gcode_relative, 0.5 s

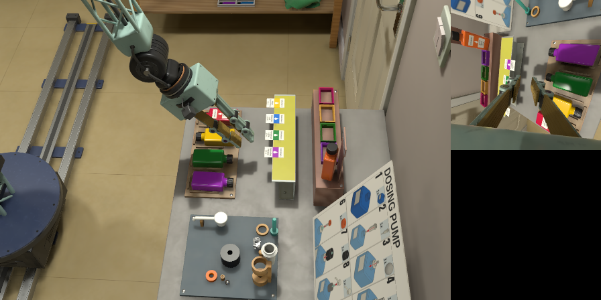R 979 -114 96, 59 -2 -81, -81 0 -59, 32. Camera 1080 -990 1204, -10 60 -80, 99 8 -6

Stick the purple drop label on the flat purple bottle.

G91 G1 X31.4 Y-29.8 Z2.7 A1.1 B-10.9 C0.5 S32.1
